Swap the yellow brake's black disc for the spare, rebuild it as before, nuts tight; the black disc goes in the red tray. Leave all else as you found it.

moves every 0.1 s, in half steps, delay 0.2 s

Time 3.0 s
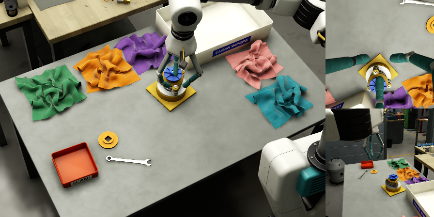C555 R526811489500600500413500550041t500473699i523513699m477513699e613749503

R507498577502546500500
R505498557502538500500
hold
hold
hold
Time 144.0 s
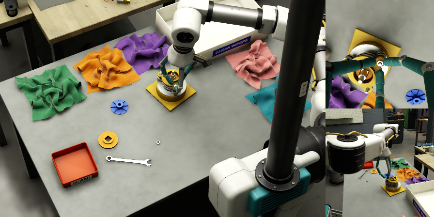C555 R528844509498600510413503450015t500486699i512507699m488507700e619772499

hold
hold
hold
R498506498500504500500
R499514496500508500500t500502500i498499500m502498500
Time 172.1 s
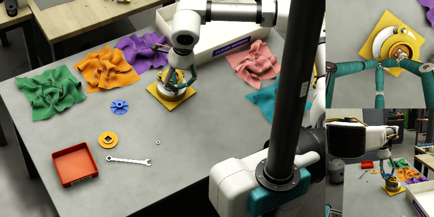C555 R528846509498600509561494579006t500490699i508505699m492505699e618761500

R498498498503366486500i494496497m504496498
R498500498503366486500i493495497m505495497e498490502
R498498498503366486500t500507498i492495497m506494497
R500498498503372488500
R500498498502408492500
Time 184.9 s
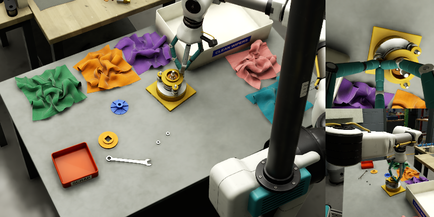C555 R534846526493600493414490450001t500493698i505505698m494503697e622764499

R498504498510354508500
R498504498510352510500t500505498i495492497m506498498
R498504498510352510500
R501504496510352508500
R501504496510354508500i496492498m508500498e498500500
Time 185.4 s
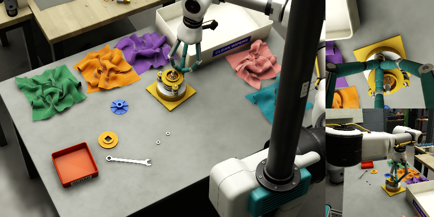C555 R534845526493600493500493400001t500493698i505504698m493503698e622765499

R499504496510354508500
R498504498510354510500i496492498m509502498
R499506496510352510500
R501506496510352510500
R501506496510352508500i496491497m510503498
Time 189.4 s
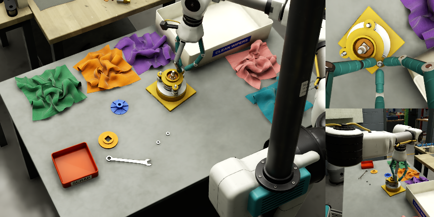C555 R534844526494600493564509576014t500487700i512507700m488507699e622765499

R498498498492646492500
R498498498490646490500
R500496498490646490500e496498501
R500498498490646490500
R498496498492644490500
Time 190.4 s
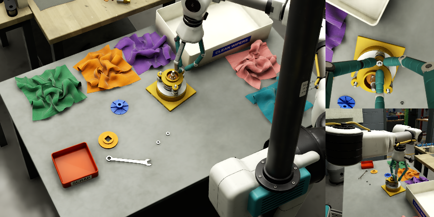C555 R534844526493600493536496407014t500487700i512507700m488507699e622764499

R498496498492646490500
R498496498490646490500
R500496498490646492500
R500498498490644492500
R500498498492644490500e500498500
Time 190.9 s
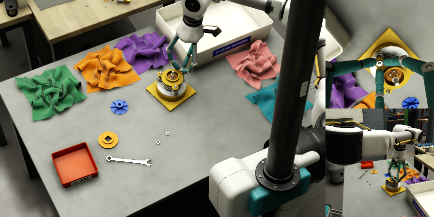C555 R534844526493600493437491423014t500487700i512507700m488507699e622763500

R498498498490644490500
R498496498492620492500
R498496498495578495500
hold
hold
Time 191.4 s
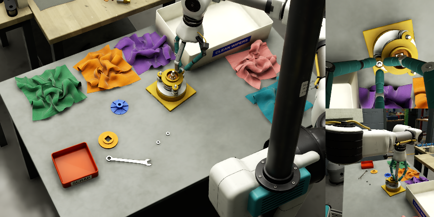C555 R534844526493600493401494508014t500487700i512507700m488507699e622763500

hold
hold
R501506496
R501512496t500503500i497499500m502499500
R501514496t500505500i495498500m504498500
R500508498t500505500i496497500m504498500
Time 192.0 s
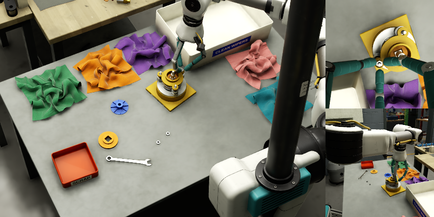C555 R534844526493600493402494518014t500487700i512507700m488507699e622763500

Rt500505500i501500500m500499500
R500504498500492500500t500504498i496498498m505497498
R498504498503454503500t500505497i493496497m508496497
R498502498507410506500
R498502498509376508500
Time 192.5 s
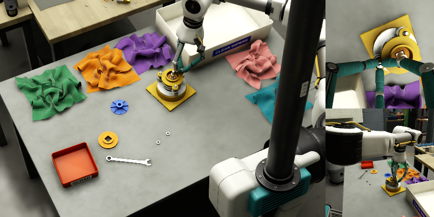C555 R534846526493600493402494517007t500491700i509505699m491505700e622764499

R498502498510360508500t500504499i494497498
R498502498510356510500e498502500
R498502498510354510500
R500502498510354508500i495495498m506500498
R501502496510352508500
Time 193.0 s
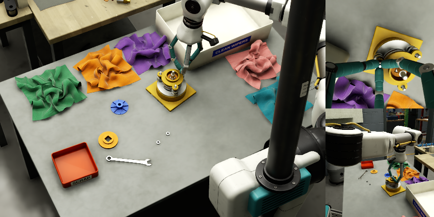C555 R534846526493600494419491442003t500492698i506505698m492503699e622764499

R499502496510352508500i497493498
R499504496510352508500
R501504496510354510500
R501504496510354510500
R501504496510354508500i498495499m506502499e500502500
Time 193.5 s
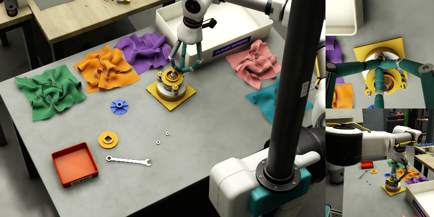C555 R534845526493600494510494401002t500493698i505504698m493503698e622764499

R501504496510352508500
R499504496510352508500
R499504496510352508500
R501504496510354508500m502499500
R501506496510354508500
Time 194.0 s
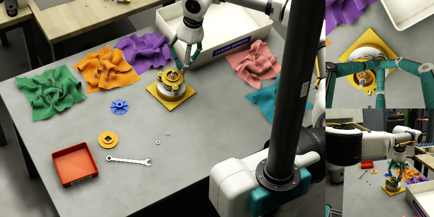C555 R534845526493600494591504458001t500492699i505503698m495505698e622764499

R501506496508354510500t500504499m501498500
R501506496508352510500
R501506496510352508500e500502500
R501506496510352508500
R501506496510354508500i496499499m502497499
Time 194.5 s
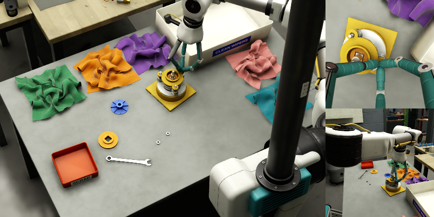C555 R534845526493600493582510557001t500492699i506502698m495505698e622765499

R501506496508354508500
R501506496508354508500
R501506496510352508500
R500506498510352510500
R500506498508360508500
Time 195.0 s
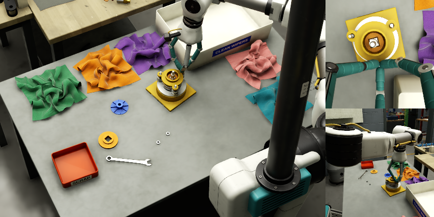C555 R534845526493600494492506600001t500493699i505504698m494504697e622765499

R500506498507400506500
R500506498503444503500t500503499
R501504496t500499500i499499499m501500500
R501500496t500495501i503501500m497502501
R501494496t500492502i506503501m494503502
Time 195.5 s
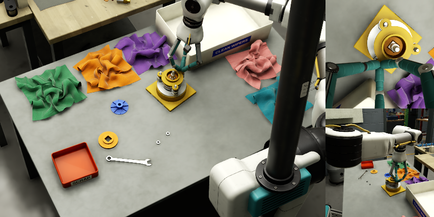C555 R534845526493600494421498562000t500494698i505504698m494503697e622766499

R501488496t500492502i507503502m494504502
R500486498t500495501m495503502
Rt500499500i501501501m499501501
hold
R498496498
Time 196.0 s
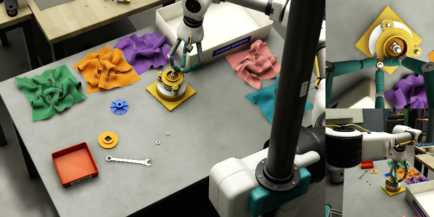C555 R534844526493600493419498559015t500486700i512507700m488507699e622765499

hold
hold
R498498498497546497500e498496502
R498498498493592494500
R500498498492626492500
R500498498492638490500
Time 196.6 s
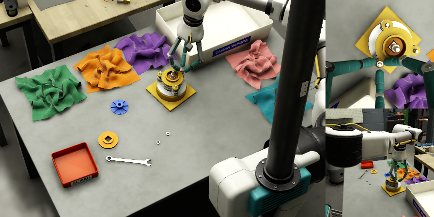C555 R534844526493600493422499563016t500486700i512507700m488507700e622765499

R500498498490644490500
R498498498490646490500
R498498498490646490500
R499498496492644490500e500498500
R501498496492644490500
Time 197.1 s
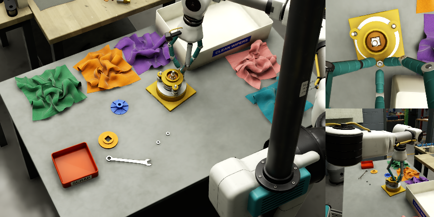C555 R534844526493600493507507599016t500486700i512507700m488507700e622764499

R500498498492644490500
R500498498490646492500
R498498498490646492500
R498498498490646490500
R498498498490646490500e498496500
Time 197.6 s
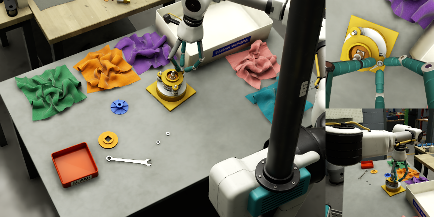C555 R534844526493600493589509544016t500486700i512507700m488507700e622764499

R498498498490646490500
R500496498492644490500
R500496498492644490500
R500496498490644490500
R498496498490646490500
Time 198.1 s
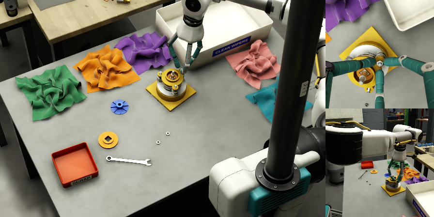C555 R534844526493600493583502445016t500486700i512507700m488507700e622763499

R498498498490646490500
R498498498490646490500e496498501
R501498496490646490500
R500496498492644490500
R500498498492644490500
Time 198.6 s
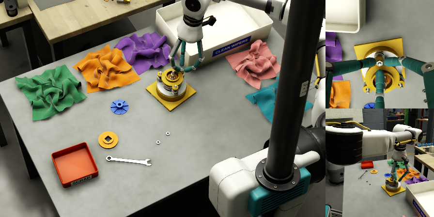C555 R534844526493600493495493400016t500486700i512507700m488507700e622763499

R498498498492644490500
R498498498490646492500
R499498496490646492500e500498500
R500498498490638492500
R500496498493600492500
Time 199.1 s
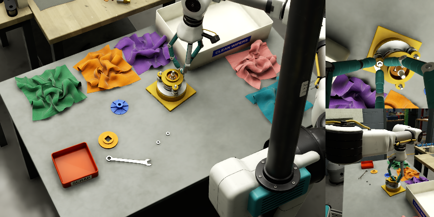C555 R534844526493600494412491454016t500486700i512507700m488507700e622763500

hold
hold
R498498498500506500500
hold
hold
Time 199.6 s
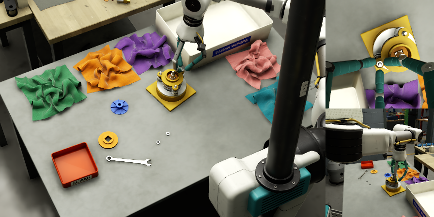C555 R534844526493600493402495517016t500486700i512507700m488507700e622762500

hold
R500506498
R500514498t500503500i497498500m503498500
R500514498t500505500i495496500m505497500
R498508498t500505500i495497500m505497500
Rt500505500i500500499m501499500
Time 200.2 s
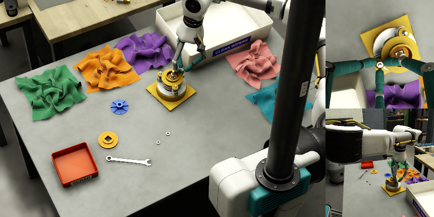C555 R534845526493600493402494518011t500488700i510506700m490506700e622763500

R500504498500492500500t500503499i496498498m505497498
R500504498503454503500t500506497i492496497m509495496
R499502496507410506500
R499500496509376508500t500505498
R501500496510360508500i493495498m508497497
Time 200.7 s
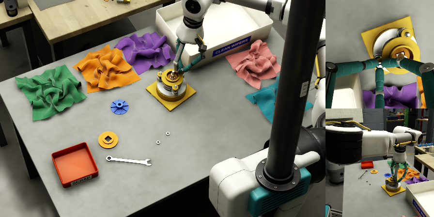C555 R534846526493600493400493505006t500491699i508505699m492504700e622763499

R500502498510356508500
R500502498510354508500i495494498m509498497
R500502498510354508500e498502500
R500502498510354508500
R501502496510354510500
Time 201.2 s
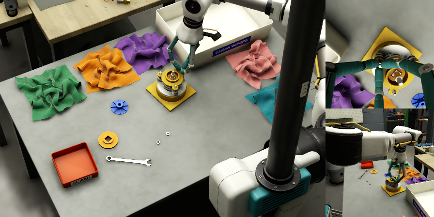C555 R534846526493600493441490420005t500491699i506505699m492504699e622764499

R499504496510352510500i496493498m509498497
R501504496510352510500
R500504498510354508500
R500504498510354508500
R500504498510354508500e498500500
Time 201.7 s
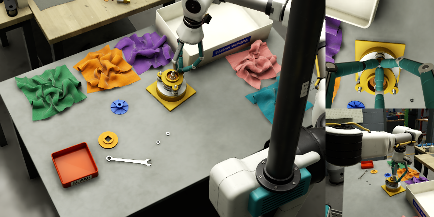C555 R534845526493599493540497408004t500491699i507504699m493504699e622764499

R501504496510352510500
R501504496510352510500
R498504498510354510500m506499499
R498506498510354508500
R499506496510354508500
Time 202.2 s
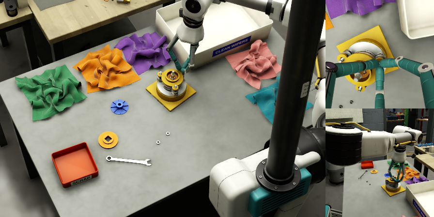C555 R534845526493600493599506488002t500492699i507503698m495503698e622764499

R499506496510352508500i495499499m505497498
R501506496510352510500
R501506496510352510500e502504500
R501506496510354510500
R501506496510354508500
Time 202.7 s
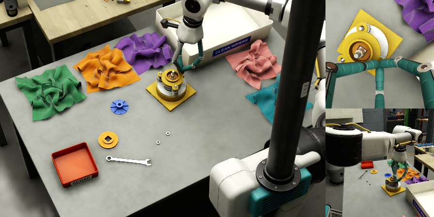C555 R534845526493600494560510579000t500493698i506502698m494503698e622765499

R501506496510354508500
R501508496510352508500
R501508496510352508500
R501506496508360508500
R501506496507400506500
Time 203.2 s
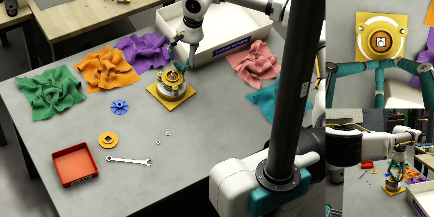C555 R533845526492600494462503592000t500494698i506501698m494503698e622765499

R501506496503444503500m505497499
R501504496t500499501i498500499m502499500
R501500496t500495501i502503500m497502501
R501494496t500492502i506505501m494504502
R501488496t500491502m493504502
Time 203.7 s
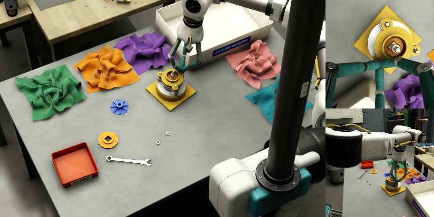C555 R533845526493600494420498559000t500495698i506502698m495503698e622765499

Rt500494501i504503501m494503501
Rt500499500m498501500
hold
hold
R498496498497546497500e498494502
